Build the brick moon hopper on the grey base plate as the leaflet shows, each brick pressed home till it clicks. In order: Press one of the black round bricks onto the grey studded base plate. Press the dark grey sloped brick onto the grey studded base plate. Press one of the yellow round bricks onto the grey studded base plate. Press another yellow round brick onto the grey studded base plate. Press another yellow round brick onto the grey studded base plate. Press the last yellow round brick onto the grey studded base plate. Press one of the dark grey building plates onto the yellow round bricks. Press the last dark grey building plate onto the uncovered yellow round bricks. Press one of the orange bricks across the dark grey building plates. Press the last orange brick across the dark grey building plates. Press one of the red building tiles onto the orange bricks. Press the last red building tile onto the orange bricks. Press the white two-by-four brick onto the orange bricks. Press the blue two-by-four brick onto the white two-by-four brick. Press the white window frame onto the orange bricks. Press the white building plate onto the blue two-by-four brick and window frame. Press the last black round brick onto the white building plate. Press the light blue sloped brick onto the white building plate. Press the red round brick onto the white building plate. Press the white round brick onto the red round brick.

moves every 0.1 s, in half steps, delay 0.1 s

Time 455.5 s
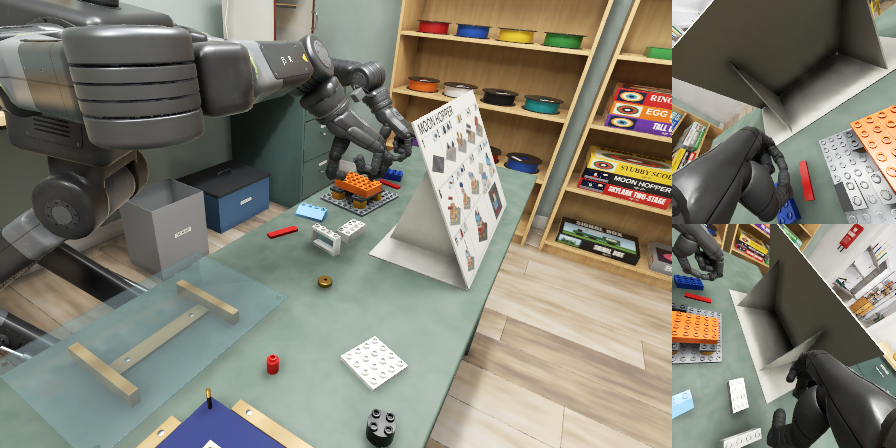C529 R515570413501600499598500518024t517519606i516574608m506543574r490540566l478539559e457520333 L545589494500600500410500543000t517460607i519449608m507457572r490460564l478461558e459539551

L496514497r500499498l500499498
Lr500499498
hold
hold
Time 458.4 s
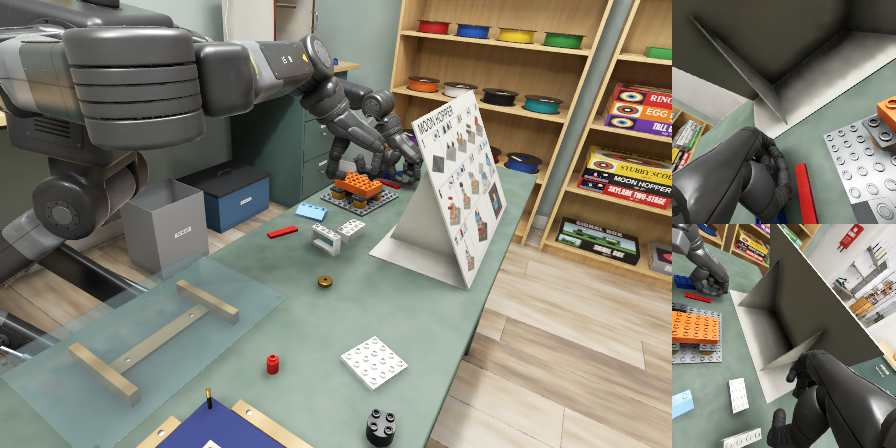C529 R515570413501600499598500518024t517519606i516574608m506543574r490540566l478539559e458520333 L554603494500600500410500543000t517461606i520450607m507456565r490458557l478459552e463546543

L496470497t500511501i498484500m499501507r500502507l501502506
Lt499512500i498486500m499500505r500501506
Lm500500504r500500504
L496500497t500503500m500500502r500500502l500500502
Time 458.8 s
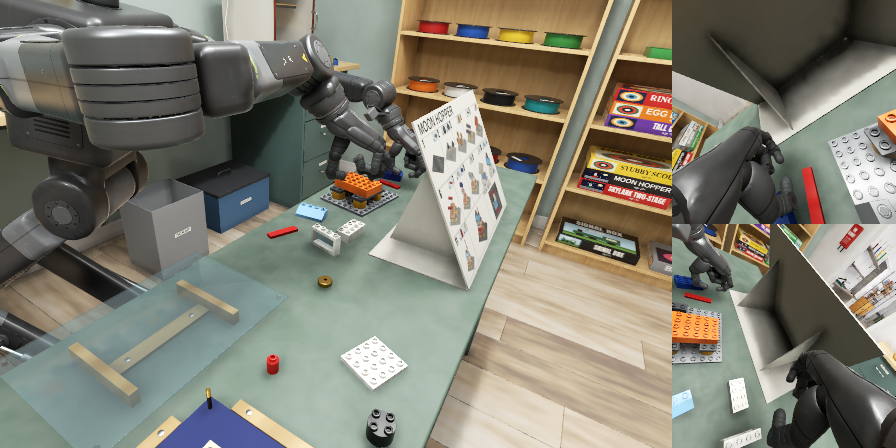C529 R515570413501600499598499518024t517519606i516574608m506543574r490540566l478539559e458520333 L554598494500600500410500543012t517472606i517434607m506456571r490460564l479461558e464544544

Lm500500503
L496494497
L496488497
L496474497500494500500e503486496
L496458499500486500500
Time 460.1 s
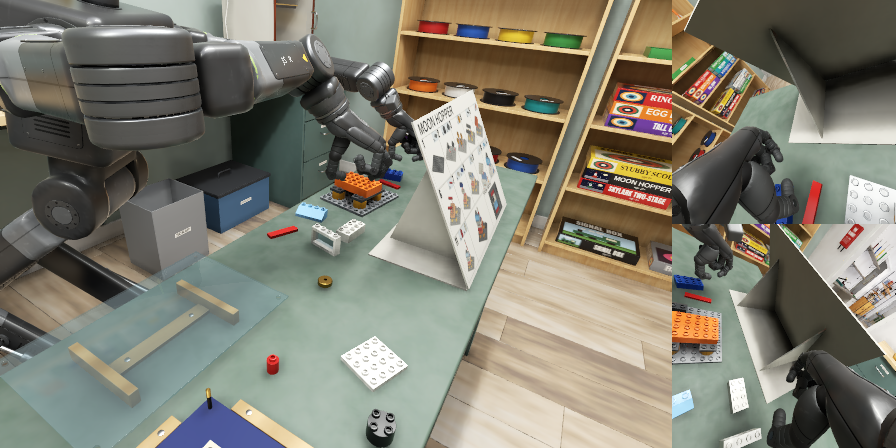C529 R515570413501600499598500518024t517519606i516574608m506543574r490540566l478539559e457520333 L553587493500600500402500481014t517473607i517432608m506456574r490460566l479461560e467537540

L495502497500434500500
L496502497500436500500
L495502497502446500500e525500446
L495502497502458500500
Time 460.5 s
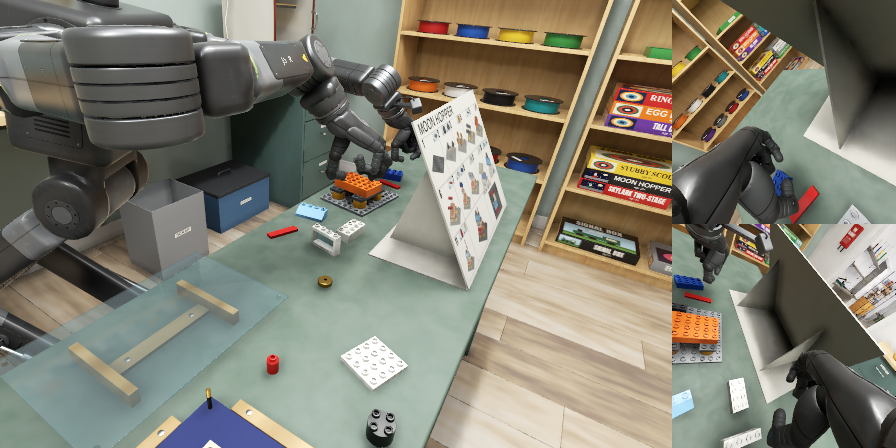C529 R515570413501600499598500518024t517519606i516574608m506543574r490540566l478539559e458520333 L553587494501600499421500439014t517473607i517432608m506456574r490460566l479461560e472537531

L496506499500474500500
L496516497
L496522499
L496518497502500500500
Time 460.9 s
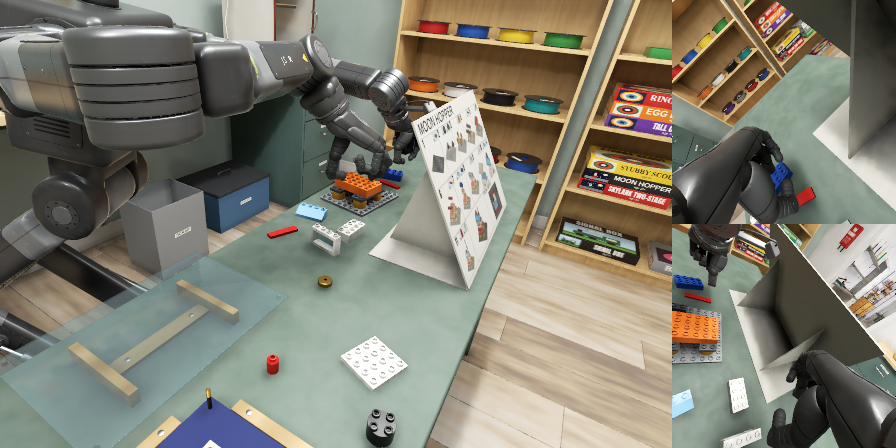C529 R515570413501600499598499518024t517519606i516574608m506543574r490540566l478539559e458520333 L553589494500600500435500424014t517473607i517432608m506456574r490460566l479461560e474537526

L496510497
hold
L498500500500500500500
L498500500
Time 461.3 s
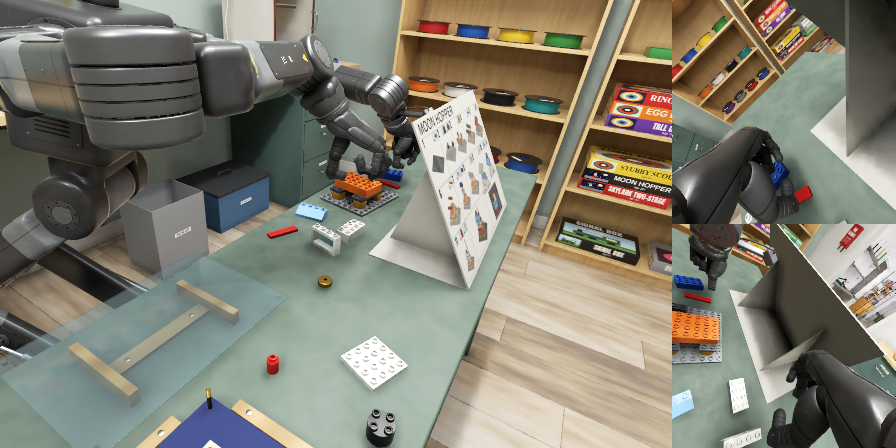C529 R515570413501600499598500518024t517519606i516574608m506543574r490540566l478539559e458520333 L553591493500600500435500424014t517473607i517432608m506456574r490460566l479461560e474539525

hold
L496500497
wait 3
L496494497t500495500i500505500
L496484499500502500500
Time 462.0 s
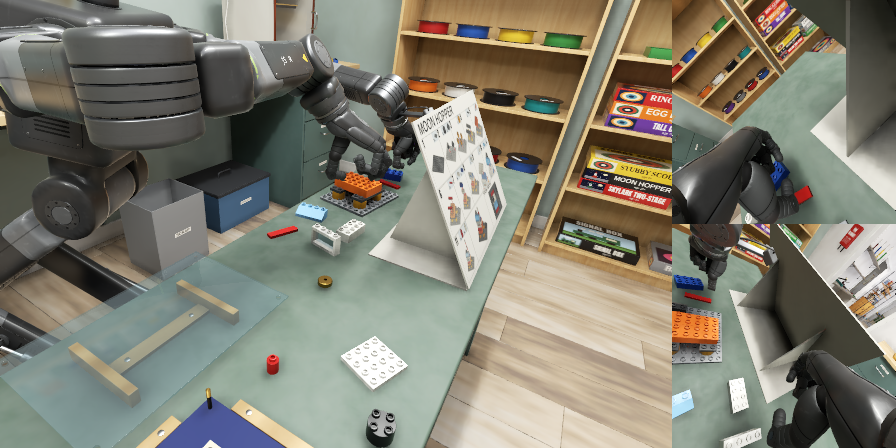C529 R515570413501600499598500518024t517519606i516574608m506543574r490540566l478539559e458520333 L553591493500600500435500424014t517473607i517432608m506456574r490460566l479461560e474539525

L494464499500510500500i500505500
L492450498500520500500i500505500
L488454498500536500500t500499500i500505500
L486468499500550500500t500498500i500505500e478486551
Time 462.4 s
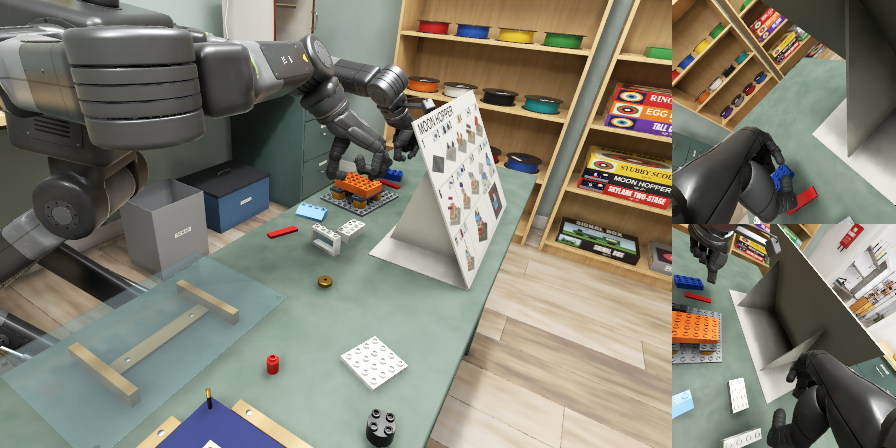C529 R515570413501600499598500518024t517519606i516574608m506543574r490540566l478539559e458520333 L552585493500600500430500428006t517468607i518438608m506456574r490460566l479461560e474536527

L484486499500562500500t500497500i500505500e472494558
L482496498500566500500t500497500i500505500e468502557
L482500498500568500500t501497500i501505500e467508553
L482500498498568500500t500497499i501505499e468508549
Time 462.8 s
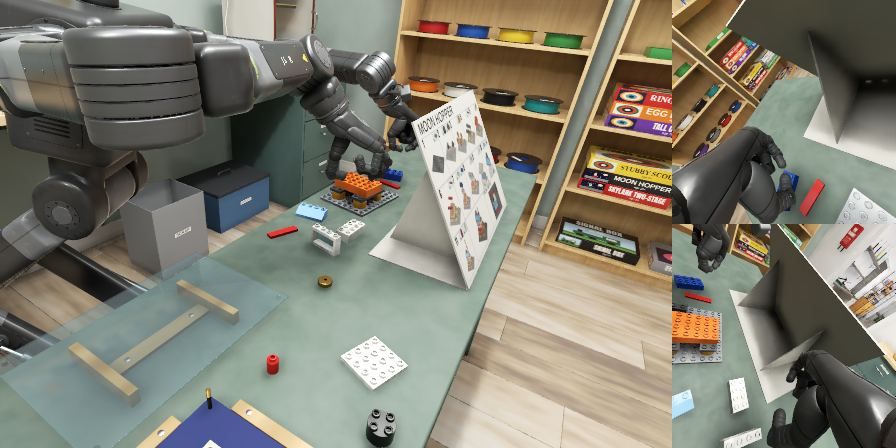C529 R515570413501600499598500518024t517519606i516574608m506543574r490540566l478539559e458520333 L550581494500600501408500461001t517466607i518444608m506456574r490460566l479461560e468534538

L482500498498568500500t500497499e471508541
L482502498500566500500t500497500
L482500497500566500500t500497500
L484502499500562500500t500496500i500501500
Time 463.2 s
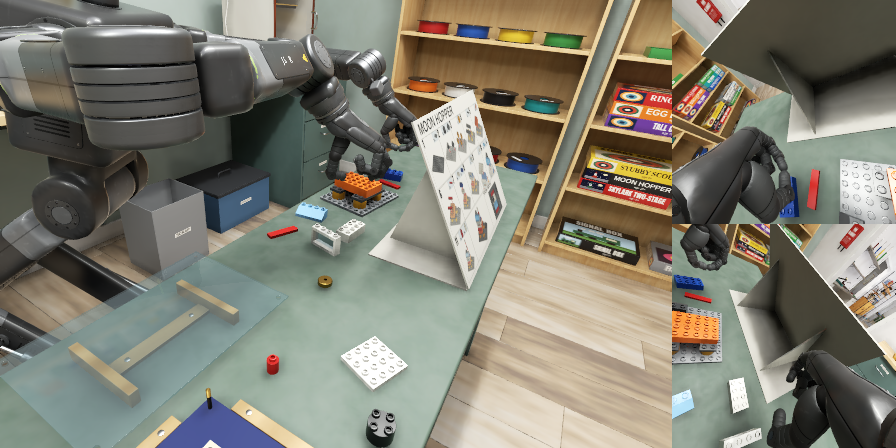C529 R515570413501600499598500518024t517519606i516574608m506543574r490540566l478539559e457520333 L547581493500600500400500507000t518462606i519448608m506456574r490460566l479461560e462534548

L488512500500548500500t500495500
L490528498500534500500t500499499i500502499
L493548496500518500500t500498498i500504498m500500498r500500498l500499498
L496558499m500500497r500500497l501500497
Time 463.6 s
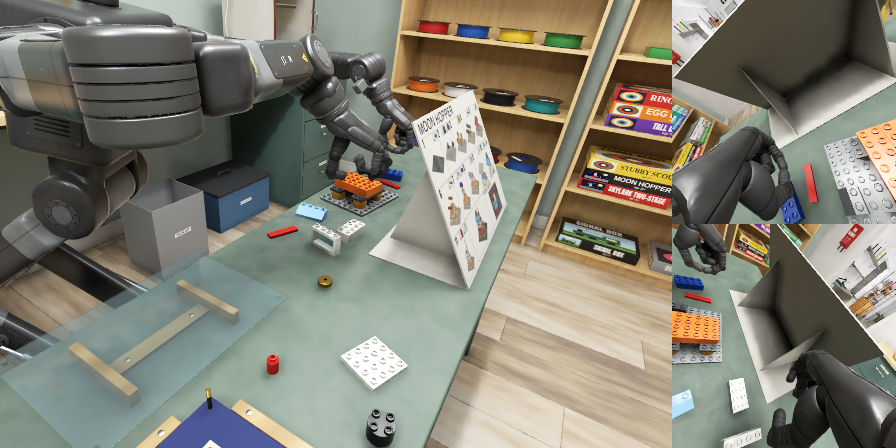C529 R515570413501600499598499518024t517519606i516574608m506543574r490540566l478539559e457520333 L545583493500600500409500541000t517460607i519448608m506456574r490460566l479461560e459537551

L496550499m500500497r500500497l501500497
L496532497m500500497r500500497l500500498
L496514497r500499498
Lm500500498l500499499
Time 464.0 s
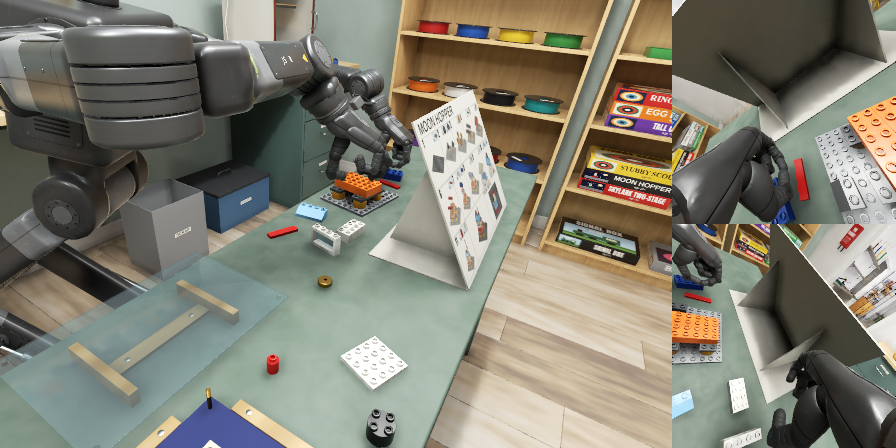C529 R515570413501600499598500518024t517519606i516574608m506543574r490540566l478539559e457520333 L545592494500600500410500543000t517460606i519449608m506456570r490460562l479461556e459541551

hold
Li500502499
L496500497
hold
Li500501499
Lt500498499
hold
Lt501499499
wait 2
L496514497e505502495
L498528500t500498499
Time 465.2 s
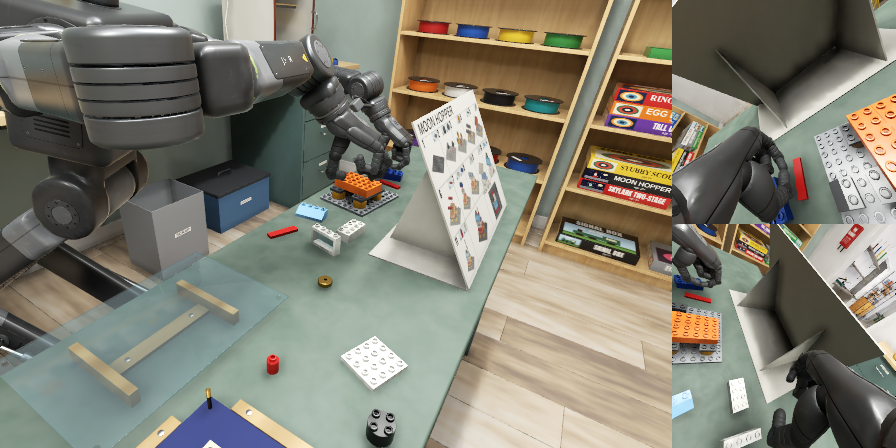C529 R515570413501600499598500518024t517519606i516574608m506543574r490540566l478539559e457520333 L544593494500600500410500543000t518461606i519449608m506456568r490459561l479460555e459541551

L498538500
L498540498
L496538497
L496530497
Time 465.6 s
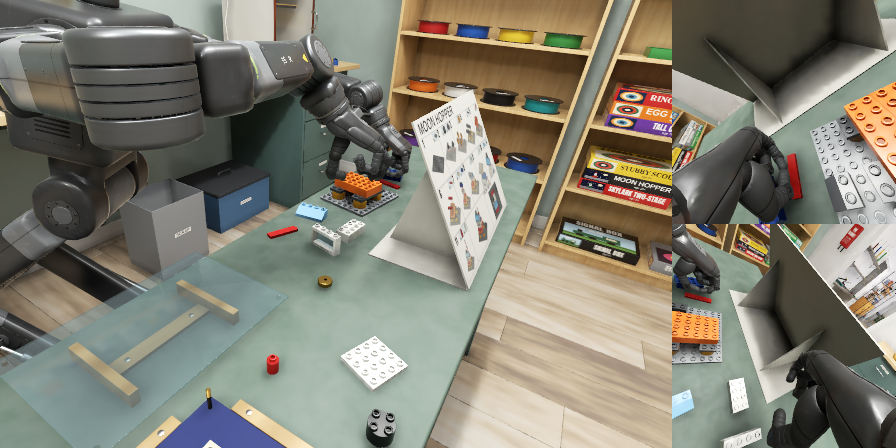C529 R515570413501600499598500518024t517519606i516574608m506543574r490540566l478539559e458520333 L545600494500600500410500543000t517461606i519449608m506456568r490459561l479460555e459543550

L496522497
L496518497
L503512496
L511512498t500497499i500502500
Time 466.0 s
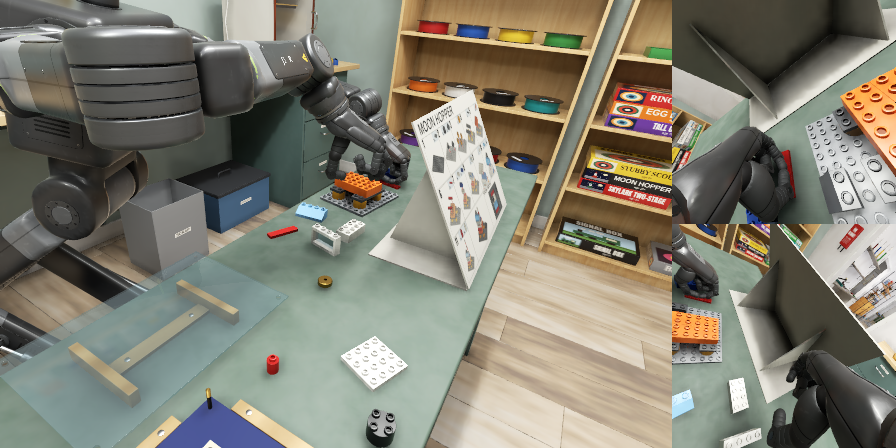C529 R515570413501600499598499518024t517519606i516574608m506543574r490540566l478539559e458520333 L545604494501600500410501543000t517461606i519449607m506456568r490459561l479460555e459545550

L527510497t501496499i501502500m500500498r499499498l500500498
L537510497
L533510496i500503500m500500497r500499497l500499498
L523510498i500503499m500499498
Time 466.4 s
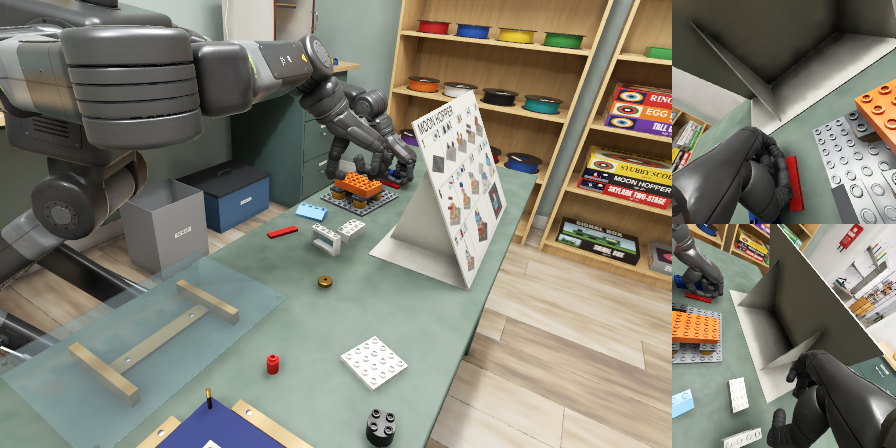C529 R515570413501600499598499518024t517519606i516574608m506543574r490540566l478539559e458520333 L550604493500600500410501543000t518461605i520450606m506456567r490458560l478460554e462546546

L511500498t500496498l500499499
L500498498
L496488497
L496476497
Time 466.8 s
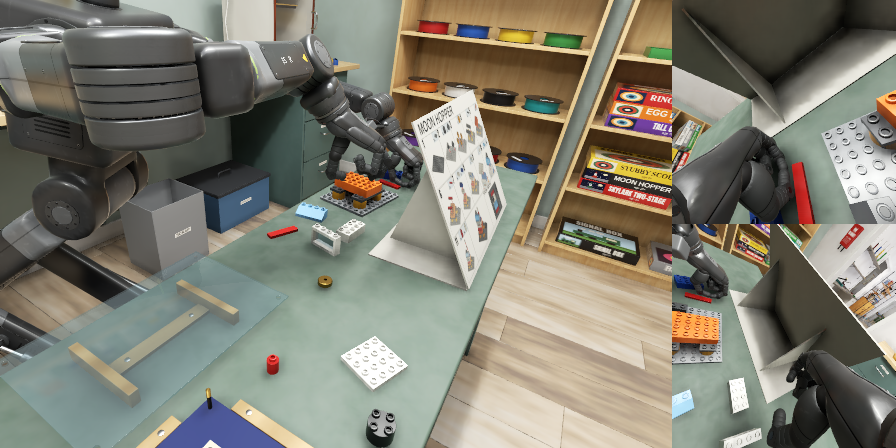C529 R515570413501600499598500518024t517519606i516574608m506543574r490540566l478539559e458520333 L554605493500600500410500543000t517460606i520450607m506455565r490458558l478459553e464546543

L496462497t501500499i500498499m500501502r500501501l501501501
L495458497t500507501i498489501m500501505r500500502l500500503
L496470497t500512502i498484501m500501508r500502507l500501504
Lt500512501i498486501m500500506l500501503
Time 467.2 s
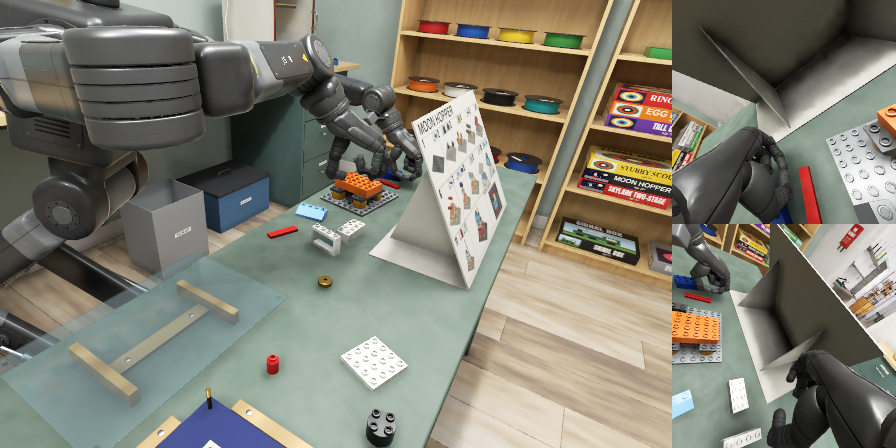C529 R515570413501600499598499518024t517519606i516574608m506543574r490540566l478539559e458520333 L554599493500600500410500543000t518462606i520446607m506456567r490458559l478459554e464544544

L496498497m500500504l500501502
Lt500503499m500500502r500500502l500500502
hold
L496496497
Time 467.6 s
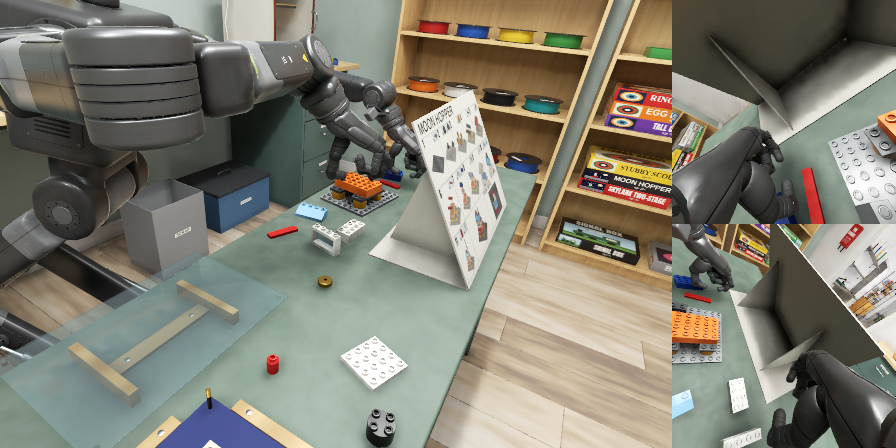C529 R515570413501600499598500518024t517519606i516574608m506543574r490540566l478539559e458520333 L554598493500600500410500543014t517473606i518432608m506457574r490460565l478460558e464543544

L496490497l501501502e505494493
L496476497500494500500
L496456499500486500500l501501501
L494452499500472500500
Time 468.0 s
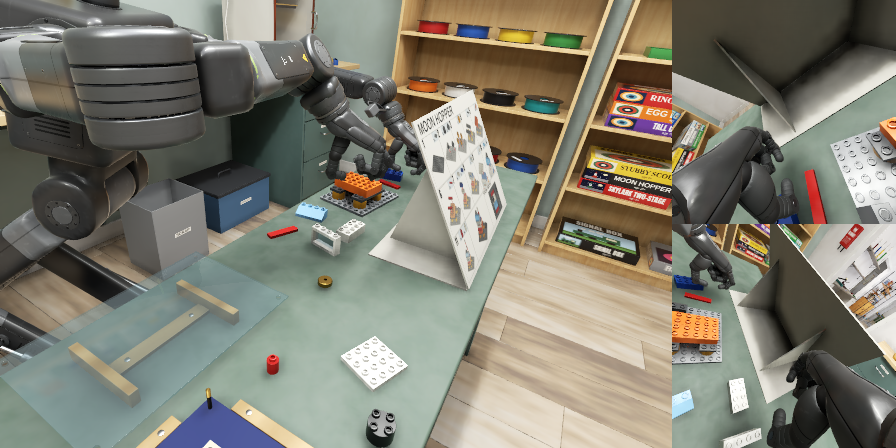C529 R515570413501600499598500518024t517519606i516574608m506543574r490540566l478539559e458520333 L554594493500600500409500541014t517473606i518432608m506457574r490460566l479461560e464541544

L494460499500456500500
L495478497502444500500
L496490497502436500500
L497498495500434500500e520494469
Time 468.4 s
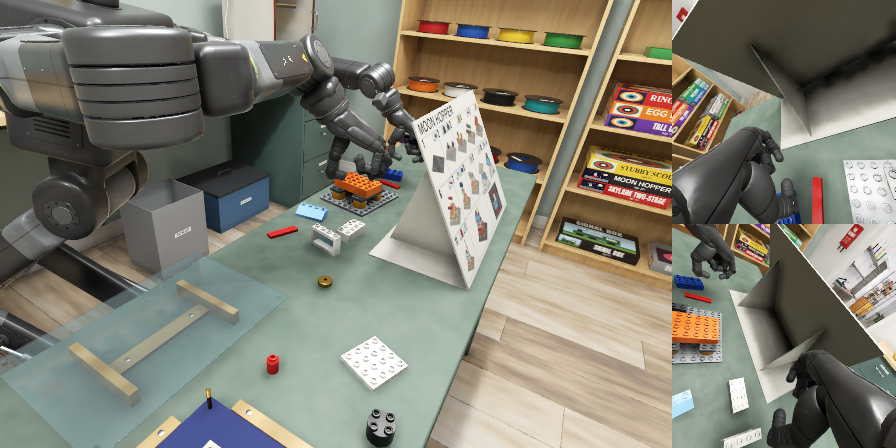C529 R515570413501600499598499518024t517519606i516574608m506543574r490540566l478539559e458520333 L553587494500600500401500510014t517473606i518432608m506457574r490460566l479461560e464537544

L495500497500432500500
L495500497500432500500
L495500497500432500500
L495502497500434500500
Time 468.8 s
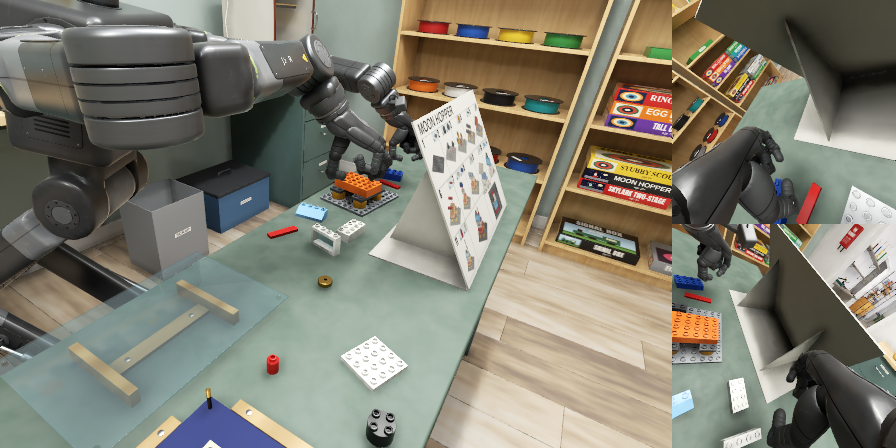C529 R515570413501600499598499518024t517519606i516574608m506543574r490540566l478539559e457520333 L553587493500600500407500464014t517473606i518432608m506457574r490460566l479461560e468536538

L496502497502436500500
L496502497502444500500
L495502497500458500500e519500457
L494508499500474500500
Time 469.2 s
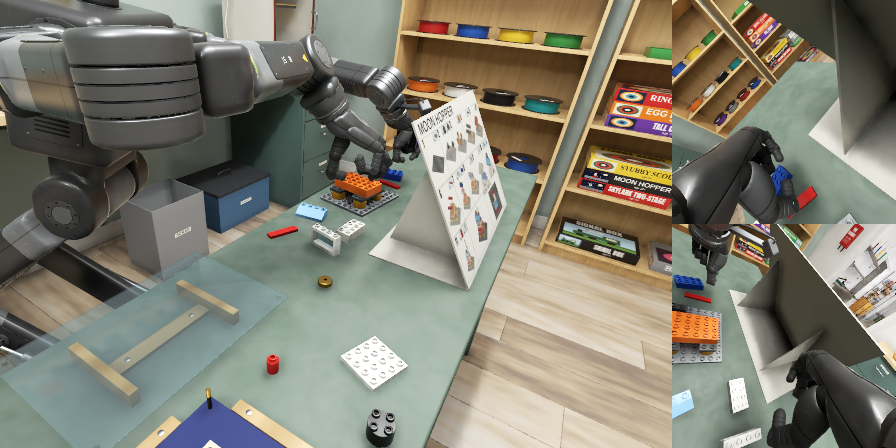C529 R515570413501600499598500518024t517519606i516574608m506543574r490540566l478539559e458520333 L553587493500600500429500429014t517473606i518432608m506457574r490460566l479461560e473537528

L496516499
L496520497
L498516498
L498510498
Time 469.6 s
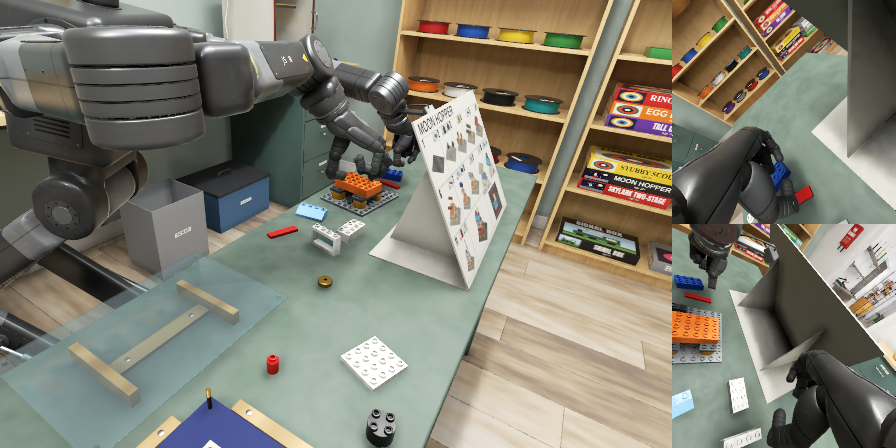C529 R515570413501600499598500518024t517519606i516574608m506543574r490540566l478539559e458520333 L553590493500600500435500424014t517473606i518432608m506457574r490460566l479461560e474537525

hold
hold
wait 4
L496494499t500495500i500505500
L494484499
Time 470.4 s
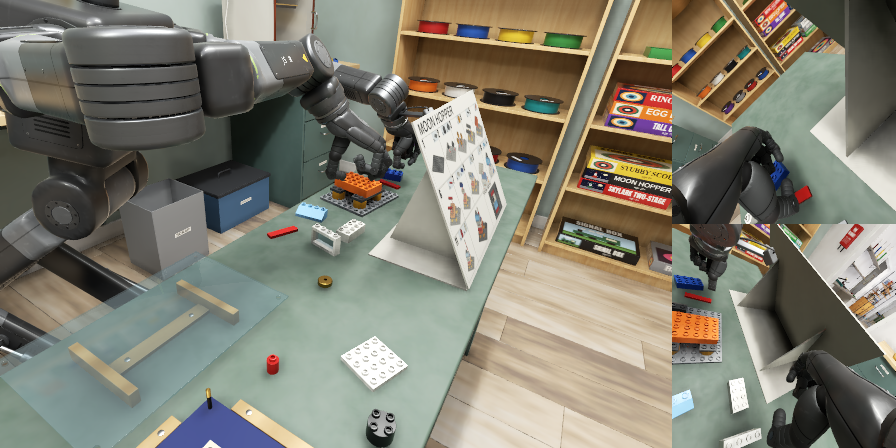C529 R515570413501600499598500518024t517519606i516574608m506543574r490540566l478539559e458520333 L553591493500600500435500424014t517473606i518432608m506457574r490460566l479461560e474538525

L495464497500508500500i500505500
L493452496500520500500i501505500
L488454498500538500500t500499500i501505500
L486468499500552500500t500498500i501506500
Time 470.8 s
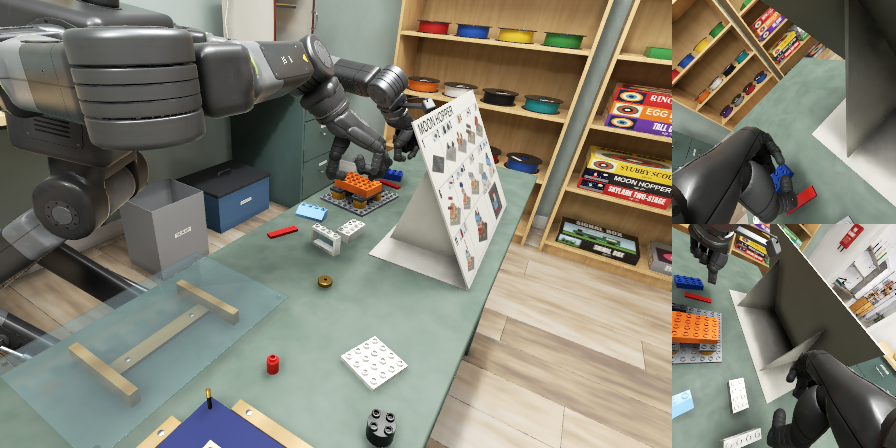C529 R515570413501600499598500518024t517519606i516574608m506543574r490540566l478539559e458520333 L552585493500600500430500428006t517469606i518438608m506457574r490460566l479461560e474535527

L484484501500562500500t500497500i500506500e473494556
L484496501500564500500t500497500i500506500e471498555
L482500498500568500500t500497500i501505499e469502553
L482502498500568500500t500497500
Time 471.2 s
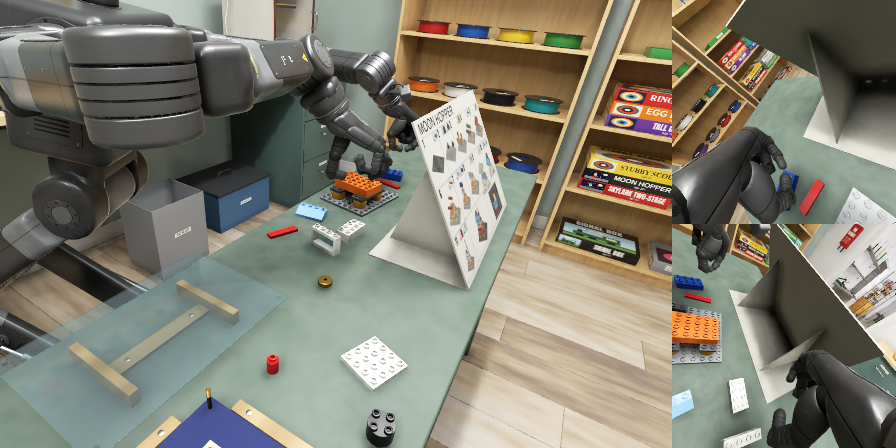C529 R515570413501600499598499518024t517519606i516574608m506543574r490540566l478539559e458520333 L550581494500600500408500461000t517466606i519445609m506457574r490460566l479461560e468533539

L482498498498568500500t500497500
L482500498498568500500t500496500i500501500
L482500498500566500500t500496500
L484504499500560500500t500495500
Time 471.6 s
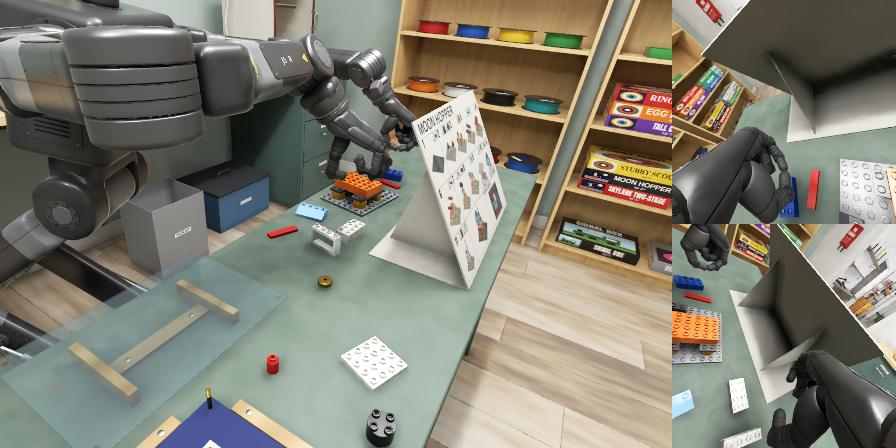C529 R515570413501600499598499518024t517519606i516574608m506543574r490540566l478539559e458520333 L547581493500600500400500508000t517462607i520448608m506457574r490460566l479461560e462534548

L488514500500546500500t500499499i500501499
L490528498500534500500t500498498i500503498m500500498r500500499l500500499
L492548498500518500500m500500497r500500497l500500498e498520498
L494558499m500500497l500500497
